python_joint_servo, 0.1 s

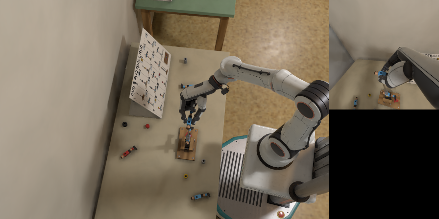R joints 37 -1 135 -94 -71 130, 466 -23 394, -3 66 -75, 100 5 1, 3, tips 23 50 176, 23 83 178, 9 64 89, -14 61 79, -31 59 72. Torso joints 589. Base. Camera 404 454 1759, 12 -34 -93, -97 -25 -4
arm.servo_j([0.654, -0.019, 2.362, -1.635, -1.232, 2.266])
arm.gripper.move(0.003)
arm.move_thumb(0.023, 0.050, 0.176)
arm.move_index(0.023, 0.083, 0.178)
arm.move_middle(0.009, 0.064, 0.089)
arm.move_ring(-0.014, 0.061, 0.079)
arm.move_little(-0.031, 0.059, 0.072)
torso.move(0.589)
base.move(0.000, 0.000, 0.000)

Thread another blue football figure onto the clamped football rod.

arm.servo_j([0.653, -0.010, 2.368, -1.630, -1.223, 2.248])
arm.gripper.move(0.000)
arm.move_thumb(0.025, 0.068, 0.171)
arm.move_index(0.025, 0.066, 0.172)
arm.move_ring(-0.015, 0.060, 0.079)
arm.move_little(-0.030, 0.058, 0.073)
